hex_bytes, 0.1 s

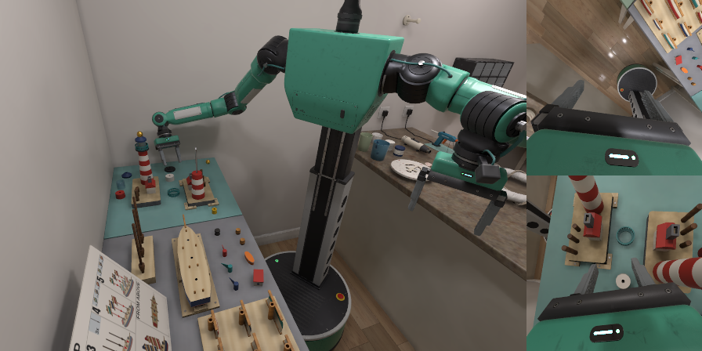R -398 663 1223, 32 83 -45, -82 0 -57, 63. L 393 330 453, 0 100 0, -82 0 57, 110. Base. Camera 782, 4 50 86, 100 -7 0

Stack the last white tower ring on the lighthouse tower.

73281E8708058007F86188018047FF800800800000800800800
